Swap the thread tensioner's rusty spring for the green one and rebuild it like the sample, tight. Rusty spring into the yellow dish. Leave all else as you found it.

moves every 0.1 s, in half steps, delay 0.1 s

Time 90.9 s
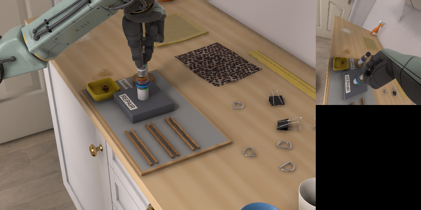C534 R489633496500600500520500598015t520541648i530575649m508574649r486551567e413617464

R500504500
R500502500
hold
hold
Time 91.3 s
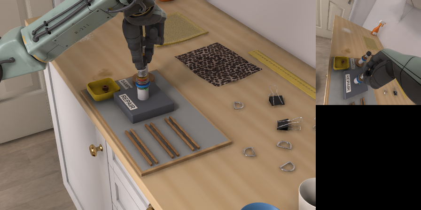C534 R489635496500600500520500598015t520541648i530575649m508574649r486551567e412617464

R500504500
R500508500500504500500
R500506500500526500500
R498502501500550500500
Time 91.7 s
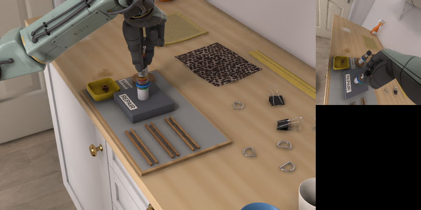C534 R489636496500600500524500597015t520541648i531575649m508574649r486551567e411617464

R498500501500560500500
R500500500500562500500
R500500500500562500500
R501500502499558498500t500512497i499495499m500494498
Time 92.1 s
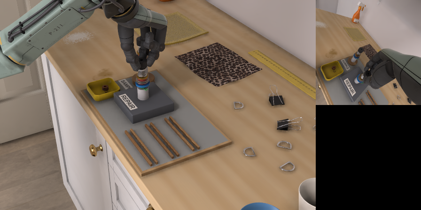C534 R489636496499600500565500576015t520541648i531575649m508574649r486551567e401620465

R503500503499536498500t500504499i500498500m500498500
R508498506t500500499i500501500m500501500
R511498509t500500499
R515498514i500502500m500502500
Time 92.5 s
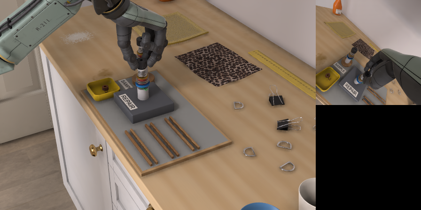C534 R490635497500600500580500560019t519537649i531575649m508574649r486551567e395621466

R509498520t500503499i500502500m500502500
R505498528t501505499i500504500m500504500
R508500529m500504500
R516500528t502510498i500502500
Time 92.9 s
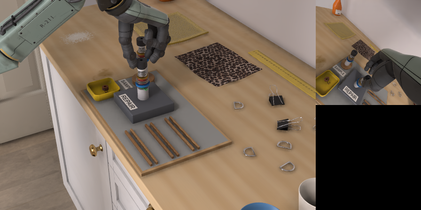C534 R491635501500600500580500560032t519527650i531578649m508577649r486551567e396621467

R522500522t500513497i500499500
R530500513t498514497i500499500
R531500498t496510497
R527500487
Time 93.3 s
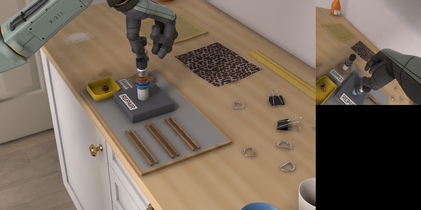C534 R495635505500600500580500560021t522539647i531579649m508579649r486551567e400620468

R516500480t498496501r500499503
R505500477t500491502i500501500m500501500r500497507
R494500477t500491502r500497508
R486502477t500491502r500499507
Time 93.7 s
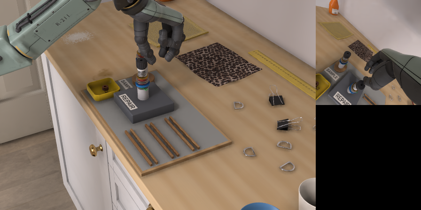C534 R499635500500600500580500561020t519540647i531579649m508580649r487549572e403619467

R477502482t501489502
R470502491t502487503i500501500
R469502502t504487503
R471502514t506489502
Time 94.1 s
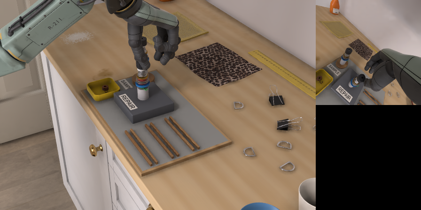C534 R495635497500600500580500561029t515532648i531580649m508580649r486549577e400620466

R479502524t507495501
R490502527t506500500
R502500525t503503500
R512500521t501505499
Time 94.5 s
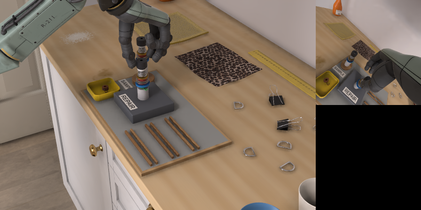C534 R491635501500600500579500561038t522524650i531580649m508580649r486549577e397621467

R518500517t500507499
R523500511t498508499
R528500501t497509499
R530500488t495509499
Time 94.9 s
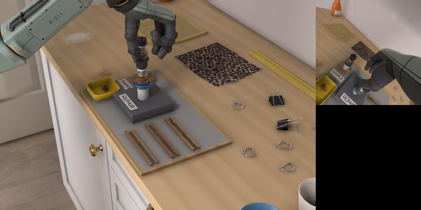C534 R495635505500600500579500561034t525528649i531580649m508580649r486549577e400620468

R521500476t492506499
R510502467t491502499
R495502468t492497500
R485502474t495494501
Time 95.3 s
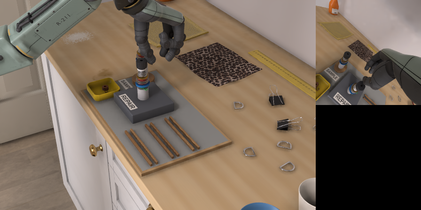C534 R499635500500600500580500560021t520540647i531580649m508580649r486549577e403619468

R476502485t497491501
R472502493t500490502
R473502501t503490502
R473502509t506492502
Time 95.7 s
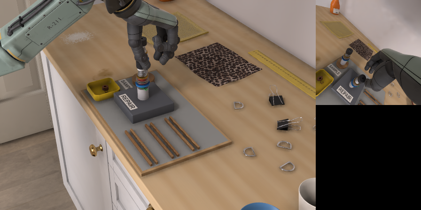C534 R495635497501600500580500561027t512534647i531580649m508580649r486549577e400620466

R482502508t509495501
Rt510499501
Rt508502500
Rt506505500
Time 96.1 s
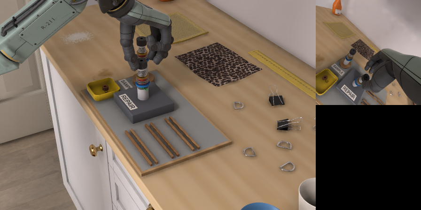C534 R492635498500600500579500561037t519525649i531580649m508580649r486549577e397621466

R499500503t504507499
R498500511t502508499
R496500520t501508499
R502500525t500509499
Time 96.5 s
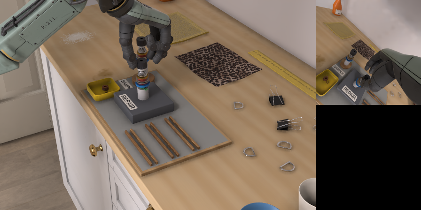C534 R491636500500600500579500561035t523526649i531580649m508580649r486549577e397621466

R511500526t499510499
R522500520t498510499
R527500510t497509498
R529500499t495506498
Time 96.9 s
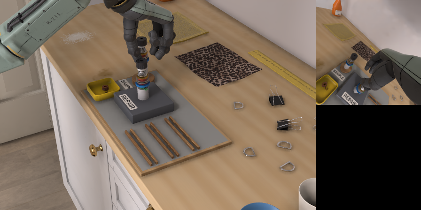C534 R494636505500600500579500561028t524534649i531580649m508580649r486549577e399620468

R528500488t494502499
R518500477t494499500
R507502472t498495501
R495502472t499493501
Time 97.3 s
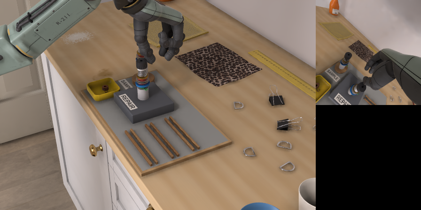C534 R499636502500600500579500561022t519540647i531580649m508580649r486549577e403619468

R484500478t500492501
R476502485t501490502
R472502493t502488502
R472502503t504488503
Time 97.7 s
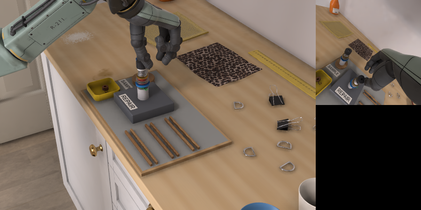C534 R496636497500600500580500561025t515537647i531580649m508580649r486549577e401620466

R473502513t507491502
R480500522t508496501
R490500527t507501500
R502500525t504504500
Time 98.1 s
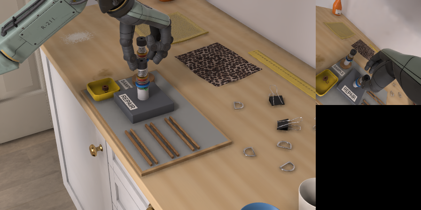C534 R491636500500600500579500561038t520524650i531580649m508580649r486549577e397621466

R510500522t502506499
R518500517t500508499
R525500511t498508499
R528500501t497508499
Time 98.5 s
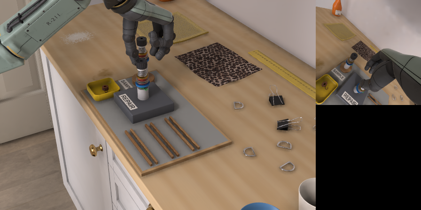C534 R494636504500600500579500561035t525527649i531580649m508580649r486549577e399621468

R528500488t494508499
R521500476t493505499
R511502469t492501499
R496502470t493497500
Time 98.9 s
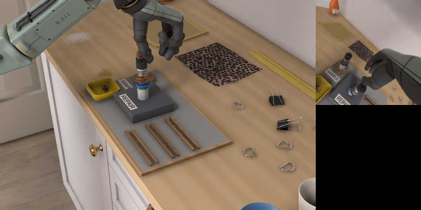C534 R499636502500600500580500561022t522539648i531580649m508580649r486549577e403619468

R485502474t494493501
R475502483t496491502
R471504491t499489502
R473502501t503489502
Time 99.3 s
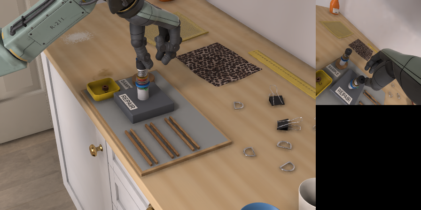C534 R496636497501600500580500561024t513538647i531580649m508580649r486549577e401620466

R475502508t506491502
R482502508t508495501
Rt509499501
Rt508502500
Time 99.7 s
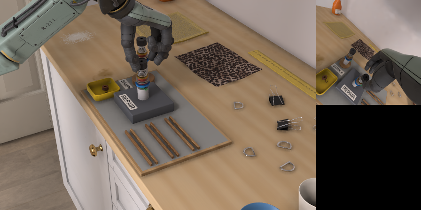C534 R492636498500600500579500561036t516525649i531580649m508580649r486549577e397621466

Rt506505500
R501500502t503506499
R498500511t501507499
R496500520t500508499
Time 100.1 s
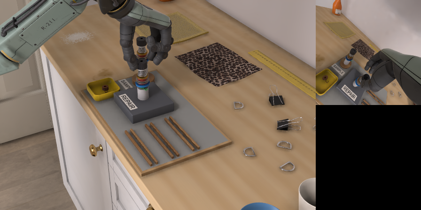C534 R492636499500600500579500561035t522526649i531580649m508580649r486549577e397621466

R502500525t500509499
R511500526t500510499
R522500520t499510498
R527500512t497509498
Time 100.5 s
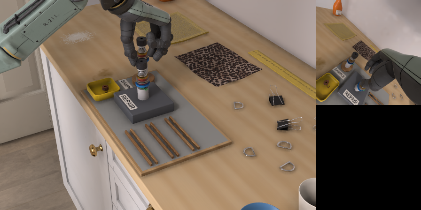C534 R492636504500600500579500561031t523530649i531580649m508580649r486549577e397621467

R529500499t496507498
R527500487t495503499
R519500476t495500500
R509500471t495497501
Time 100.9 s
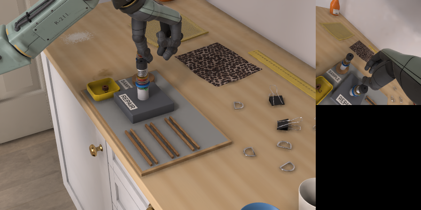C534 R498636503500600500580500561022t521539647i531580649m508580649r486549577e402620468

R495500472t497495501
R485502475t497492502
R478502484t499490502
R472502493t501489502
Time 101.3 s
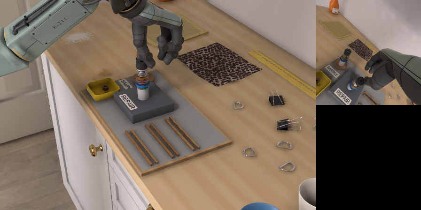C534 R497636498500600500580500561021t516540647i531580649m508580649r486549577e402620467

R471502501t504489502
R474502511t507491502
R483500512t508495501
R494500506t508500500
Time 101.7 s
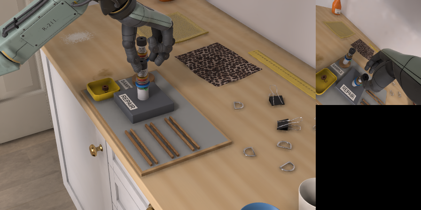C534 R492636498500600500579500561035t516526649i531580649m508580649r486549577e397621466

Rt506503500
Rt504505500
R501500502500498500500t502506500
R496500514500484500500t500507499
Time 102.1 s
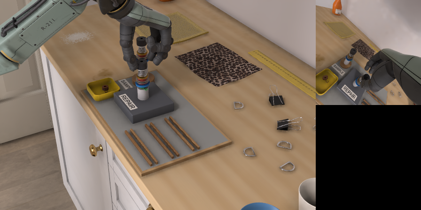C534 R492636498500600500579500561036t522526650i531580649m508580649r486549577e396621466

R489500525500470500500t500508499
R484500514500464500500t499508498
R480500496500462500500t499508498
R492502477500462500500t498506499
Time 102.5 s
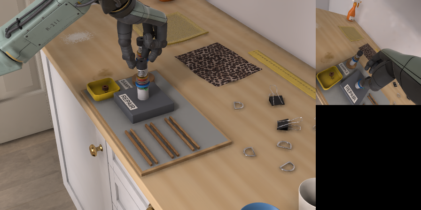C534 R489636501500600500564500577030t522532649i531580649m508580649r486549577e398621466

R508502468501460502500t498502500
R511502477501456502500t498498501r500500501
R508502493500450500500
R504500499500448500500t499497500r500500502
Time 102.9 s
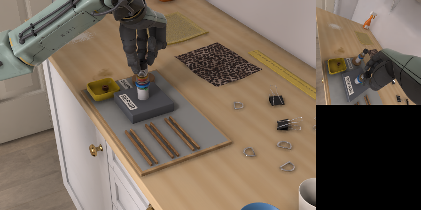C534 R489637496500600500536500593027t520534648i531580649m508580649r486549578e405619464

R500498500501452502500t500498500
R500498500501470502500
hold
hold
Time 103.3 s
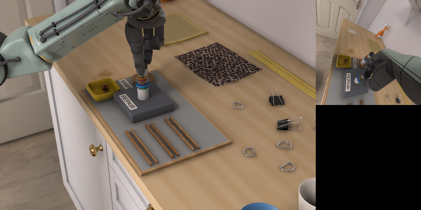C534 R490637496500600500508500600030t519532649i531580649m508580649r486549579e415616464

Rt500502500m500499500
Rt500505500i500497500m500496500
hold
Rt500504500m500496500
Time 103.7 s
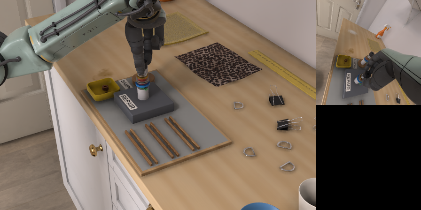C534 R490637496500600500508500600025t520535649i531579649m508578649r486549579e415616464

Rt500504500i500497500m500496500
Rt500504500m500496500
Rt500499500i500497500m500496500
Ri500496501m500501500
Rt500502499i500501500m500500499
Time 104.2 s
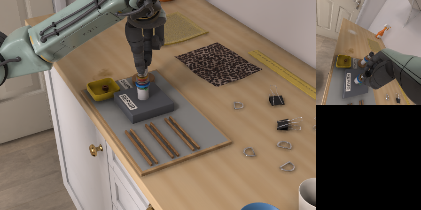C534 R490636496500600500508500600019t519536649i531575650m508574650r486549579e415616464

Rt501514496i499496498m500494497r500500499
Rt502523493i498492497m500490496r500500496
Rt502520494
R499500503499504498500t502521493i499491497m500490496r500500496
R499500503499528498500i499490497r500500497
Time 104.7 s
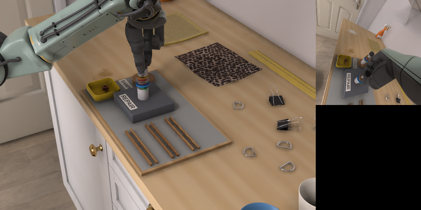C534 R490637496500600500508500600016t519540648i530575650m508573649r486549576e415616464

R498500501500552500500t502523493m499489496r500500497
R498500501500562500500t503526490i498489496m499488495r500501497
R498500501500564500500t503529489i498487495m499487494r500501497
R499500503500564500500t504529488m499486494r500501497
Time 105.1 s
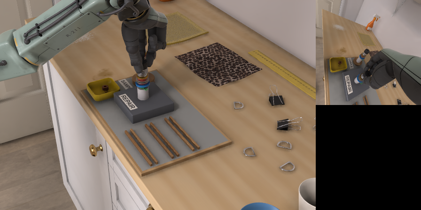C534 R490637496500600500540500592015t519540648i531575649m508573649r486549572e406619464

R499500503500562500500r500501497
R499500503499562498500r500501497
R499500503499564498500
R499500503500564500500
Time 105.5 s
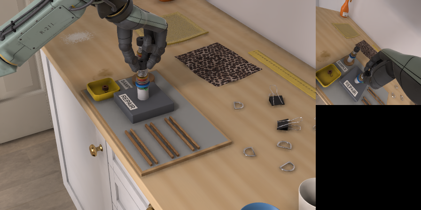C534 R489637496500600500578500563014t520540648i531575649m507572649r486551569e395621465

R499500503500564500500
R501500504499564498500
R501500504499558498500
R501498502500536500500
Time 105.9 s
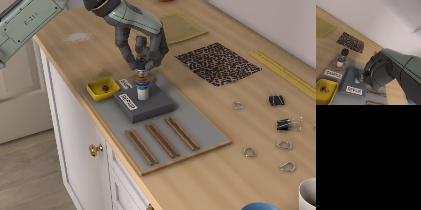C534 R489637496500600500598500519014t520540648i531575649m507572649r486551568e388622467

R501498502500514500500
hold
hold
R501500502500526500500
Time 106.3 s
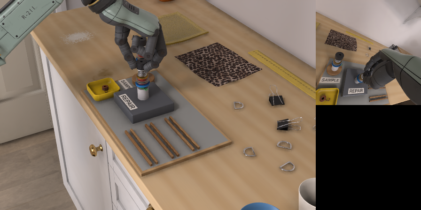C534 R489637496500600500600500502014t520540648i531575649m507572649r486551568e388622467

R501500504500554500500t502528489r500501500
R501500504498562501500
R501500504498564501500
R503500501500564500500
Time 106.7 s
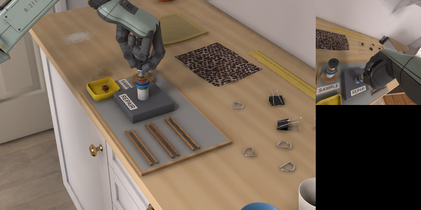C534 R489637497500600500596500471014t520540648i531575649m507572649r486552568e391622470

R503498501500560500500
R501498502500538500500
hold
hold
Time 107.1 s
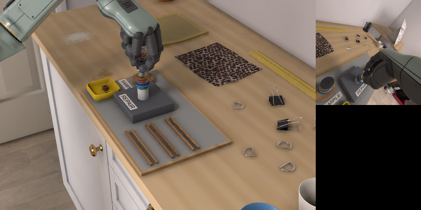C534 R489637497501600500576499435014t519541648i531575649m507573649r486552568e397620475

Rt502522492i498490497m500489495
Rt501507498i499497499m500496498
Rt500499500i500501500m500501500
hold
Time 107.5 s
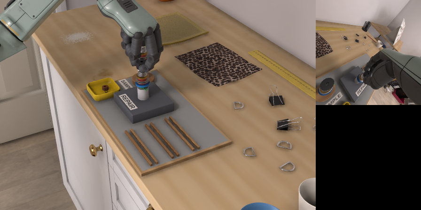C534 R489637497500600500576500435016t519540648i530575649m507573649r486552568e397620475

hold
Rt500500499i500501500m500501500
Rt500498500i500502500m500502500
Ri500502500
R500500500501496502500t500499500m500502500
R500502500501470502500i500499500r500500501
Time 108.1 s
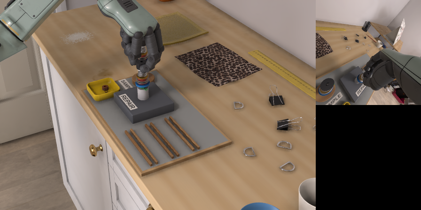C534 R489637497501600500576500435021t518537648i531578649m507576650r486552568e397620476

R499502498500442500500t500498500i500499500r500499503
R499500496500430500500t501498500r500499506
R499498496500430500500m501501500r500499506
R499500498501430497500t501499501r500499506
